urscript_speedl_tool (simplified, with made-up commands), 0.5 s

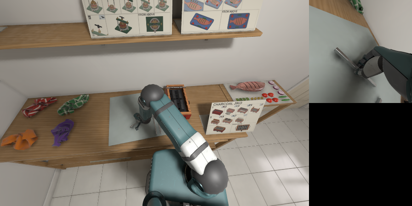R -138 921 448, 4 100 4, -65 0 76, 4, tips 15 37 125, 21 56 125, 5 56 126. Base. Head 7 55. Camera 953, 0 82 57, 100 0 0

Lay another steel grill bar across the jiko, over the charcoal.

speedl(in_tool([-0.140, 0.021, -0.144, 0.01, 0.00, 0.23]), a=5)
rq_move(255)
set_thumb([0.000, 0.000, 0.000])
set_index([0.000, 0.000, 0.000])
set_middle([0.000, 0.000, 0.000])
set_base([0.000, 0.000, 0.000])
set_head([0.00, 0.00])
